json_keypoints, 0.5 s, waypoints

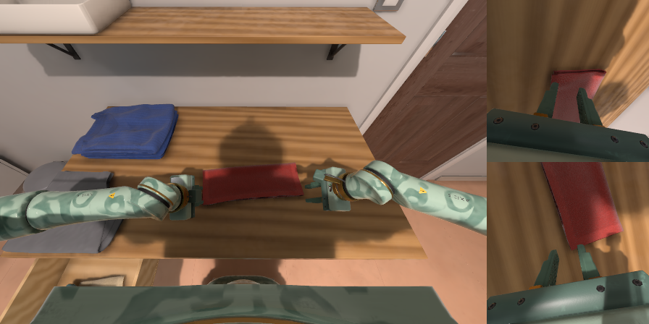R 392 -212 824, 30 34 -89, 95 -5 30, 33. L 385 140 825, 44 -19 -88, 90 6 44, 33. Base. Head 0 54. Camera 149 0 1337, 58 0 -81, 0 -100 0
{"right": {"points": [356.4, -252.9, 931.5, 366.8, -210.7, 816.5, 417.2, -213.3, 832.3]}, "left": {"points": [332.2, 162.9, 930.6, 408.9, 141.7, 837.0, 361.6, 138.8, 813.8]}, "base": [0.0, 0.0, 0.000], "head": [-0.001, 0.950]}

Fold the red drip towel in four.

{"right": {"points": [384.1, -246.4, 945.6, 383.8, -203.1, 830.2, 436.4, -220.4, 837.1]}, "left": {"points": [340.5, 195.2, 960.7, 409.1, 166.7, 862.4, 359.0, 177.0, 840.3]}}
